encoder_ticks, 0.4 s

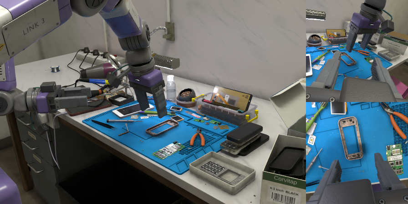R joints -16 68 4 66 -38 45 42, 603 17 88, 22 0 -98, 0 -100 0, 65. L joints 16 58 -18 126 -65 -92 -12, 462 144 136, 77 -64 0, -64 -77 0, 60. Torso joints 206. Camera 28 -642 463, 61 70 -37, 74 -67 -5
1867,2819,2089,2803,1618,2565,2524,65,2236,2712,1841,3478,1306,996,1917,60,206

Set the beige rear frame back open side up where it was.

1875,2707,2120,2945,1612,2586,2551,94,2236,2713,1841,3478,1307,996,1916,60,207
